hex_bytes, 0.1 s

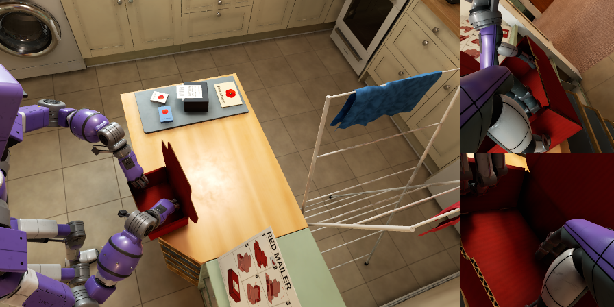R -127 1161 397, 2 100 1, 54 -2 84, 72, tips 15 4 124, 21 90 126, 4 91 125, -12 91 122. L -231 1138 523, 23 97 2, -50 10 86, 18, tips 15 -29 123, 21 -62 125, 4 -63 125, -12 -61 122. Base. Camera 1986, 10 86 51, 99 -11 0

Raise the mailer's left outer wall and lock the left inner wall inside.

8168107187CD8077BD3F47FE7E87FB7FE8157FE8008008008008008008008038397CA7CE7FEF6080B7D37F880081580180081C7F2800800800800800800
